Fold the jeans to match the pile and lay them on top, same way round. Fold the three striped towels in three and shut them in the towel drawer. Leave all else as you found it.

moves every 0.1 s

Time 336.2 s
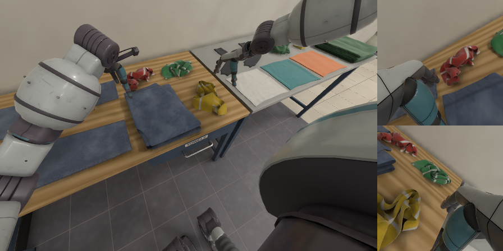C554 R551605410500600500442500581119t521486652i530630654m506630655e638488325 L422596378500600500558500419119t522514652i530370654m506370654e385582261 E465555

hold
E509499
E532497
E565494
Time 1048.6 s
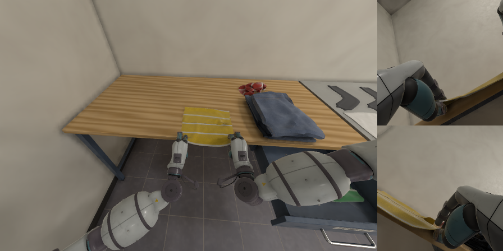C543 R554626353507554584504416553006t522544653i529572654m506569654e639549291 L494626358507534594497594466000t521455654i530437655m506435655e391640235 E505545

Rt500504500i500496500m500495500 Lt500496499i500504499m500501500
Rt500504500i500496500m500495500 Lt502485495i499510496m501504497
Rt500504500i500496500m500495500 Lt503473490i499517493m501508495
Rt500505500i500495500m500496500 Lt504466486i498522490m501511494
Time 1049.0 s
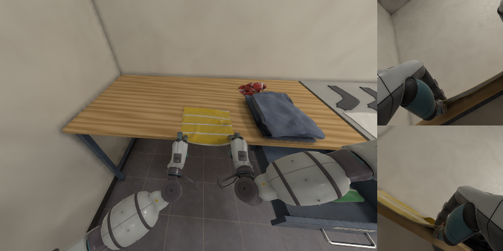C543 R554626353507554584504416553000t522547654i529568655m506564655e639549291 L494626358507534594497594466000t521454654i530437655m506437654e391640235 E505545

Rt500506500i500494500 Li498522490m500509496
Rt500502499i500493499
Rt500511497i500493498m500495498
Rt502523492i499486494m500492496
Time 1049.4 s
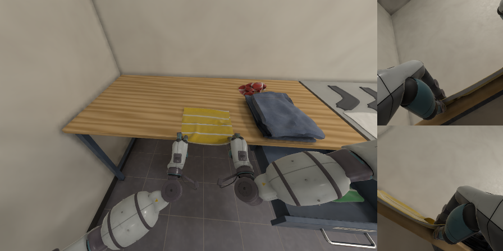C543 R554626353507554584504416553000t521546655i530565656m506562655e639549291 L494626358507534594497594466000t520452653i531438655m505440653e391640235 E505545

Rt503533487i499481491m501489494
Rt503535486i499478490m501489494
hold
hold
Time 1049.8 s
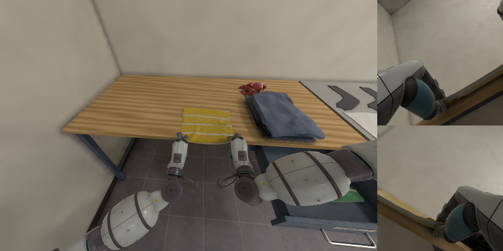C543 R554626353507554584504416553000t522550654i529567656m505561655e639549291 L494626358507534594497594466000t520452653i531438655m505440653e391640235 E505545

hold
hold
hold
hold
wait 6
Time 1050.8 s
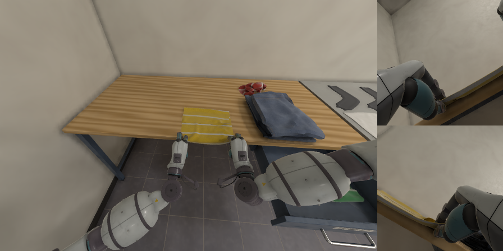C543 R554626353507554584504416553000t522550654i529568656m505560655e639549291 L494626358507534594497594466000t520452653i531438655m505440653e391640235 E505545

hold
hold
hold
hold
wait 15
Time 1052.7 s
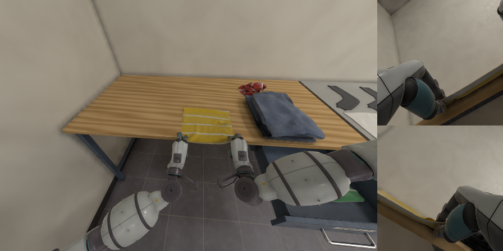C543 R554626353507554584504416553000t522550654i529568656m505560654e639549291 L494626358507534594497594466000t520452653i531438655m505440653e391640235 E505545

hold
hold
hold
hold
hold
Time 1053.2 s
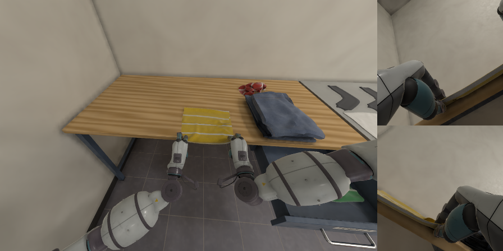C543 R554626353507554584504416553000t522550654i529568656m505560654e639549291 L494626358507534594497594466000t520452653i531438655m505440653e391640235 E505545

hold
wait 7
R500495502499500500500 L500495502497500500500
R501490505497500500500 L500490505494500500500
R501483508495500500500e505479497 L500483509491500501500
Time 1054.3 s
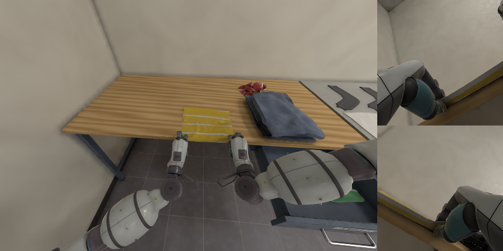C543 R555624354507555583504417555000t522550654i529568656m505560654e640547290 L494624358507538592497592462000t520452653i531438655m505440653e391640236 E505545

R500479510493500501500t503531486 L500478512488500501500
R499478512493500501500t503529488i499478491m502492496 L500476515486500501500e502495527
R500480511493500501500t503530487i499477490 L501479513486500501500e501493531
R501481511492500500500t504531487 L501479513486500501500e503493533
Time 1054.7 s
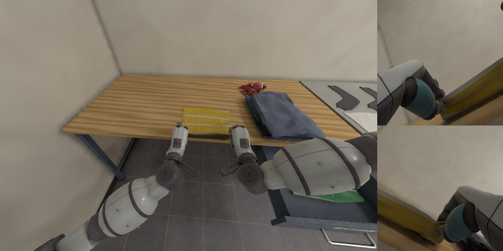C543 R555616359506563577505422563000t521550654i528568656m506560654e643537288 L494616363507555584496584446000t520452653i531438655m505440653e392639245 E505545

R501482511492500500500t504532486i501475490m501491495 L501481513486500501500t505470487e505493534
R500483512493500501500i495477490 L501483513486500502500
R501486513492500501500 L501486513486500502500
R501488514489499501500t504530487 L501487513485501501500
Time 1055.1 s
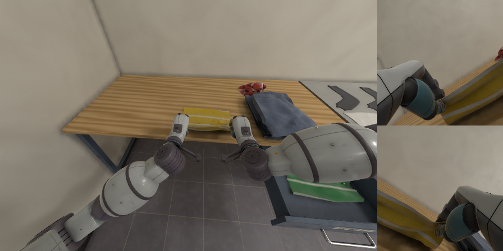C543 R555610363506571570506430571000t520552653i527568656m505559654e645528285 L494610369506570571495571430000t520451653i531438655m505440653e395636260 E505545

R501488514487499502500 L501488514485501501500
R501487514486500502500 L501488514486500501500
R502488514486500502500 L501488515486500501500e513487535
R502489514486499502500 L501489515486500501500e513486535
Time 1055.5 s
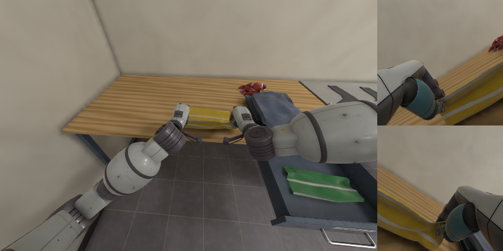C543 R555605369504584555507445583000t520552653i527569656m505559654e646517283 L495605374505584555493555417000t520451653i531437655m505440653e400631274 E505545

R502490515486499502500 L501490516486500501500e514486534
R502490515486500502500 L501491515486500501500e516486532
R501491515486500502500 L501491516485500501500e517485531
R501492516486499502500 L501492516485500501500e518485529
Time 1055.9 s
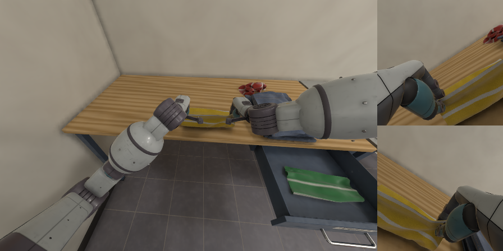C543 R556602374501593536508464593000t520552653i527569656m505559654e644507282 L495602380504593536493537407000t520451653i531437655m505440653e406625288 E505545

R502493516486499502500 L501494516486500501500e517485527
R502495516486500502500 L501496515486500501500
R501496516486500501500 L501496516486500501500
R501497516487500502500e487486508 L501497516486500500500
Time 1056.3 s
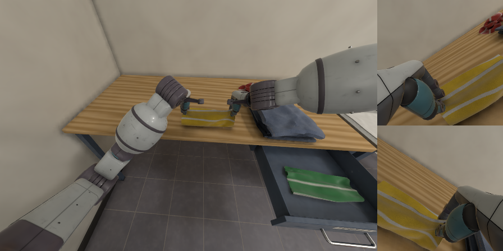C543 R556600380498599517508483598000t520552653i527569656m505559654e638497284 L495600385503599516492516402000t520451653i531437655m505440653e414619299 E505545

R502498516488500502500e492498508 L501499516487500500500
R502502515488500502500e492499509 L502501516487500501500
R502502515489500502500e491502511 L502502516486500501500
R502504515489500502500e495512511 L501505516486499501500
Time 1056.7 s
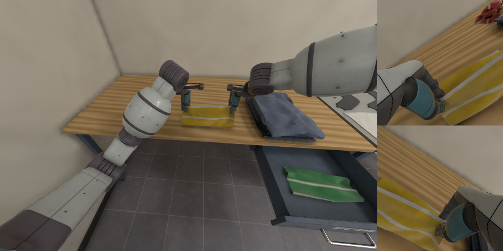C543 R557601386495600499508501600000t520552653i527569656m505559654e634496288 L496601391502600496492496400000t520451653i532437655m505440653e421612307 E505545

R501505515489500502500e494512512 L501506516486499500500
R502508515489500503500e493516514 L501507515486500501500
R502508516489500503500e494520514 L501507516487500501500
R502509515489500502500e492519515 L501509516487500501500
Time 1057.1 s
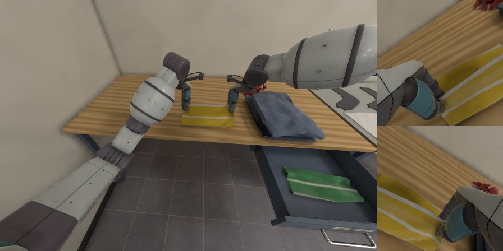C543 R557603392492598482508518598000t521552653i527569656m505559654e631503294 L496604397501597475493475403000t520450653i532437655m505440653e428606314 E505545

R501509516490500502500 L502510516487500500500
R501509517490501502500 L501509517488500500500e509479516
R502511517491501502500 L501511517489500500500e503476517
R501511517493500502500 L501511517491499500500e503479514
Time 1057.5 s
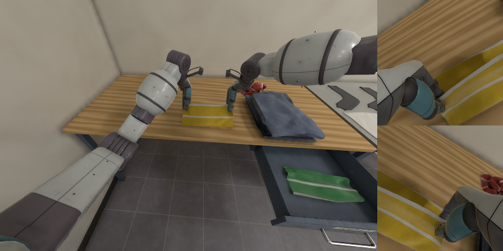C543 R558607398489594468508533594000t521552653i527570656m505559654e625509301 L497608403501590457492457410000t520450653i532437655m505440653e432597321 E505545

R502513517494501502500 L501513517494499500500e503483510
R502515517495501502500 L502515517496500500500e500483509
R502515518496501502500e488523514 L501515518496499499500e499481510
R501514515497500501500e492529510 L500514515497499499500e500485508
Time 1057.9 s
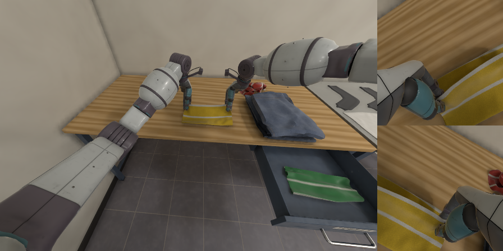C543 R558613405485591460507541591000t521552653i527570656m505559654e619517308 L497614410501586449493449414000t520450653i532437655m505440653e434589325 E505545

R502512511498500501500e497529506 L500511511498499499500e500489506
R501506505499500501500e499519504 L501505505
R501501501
hold
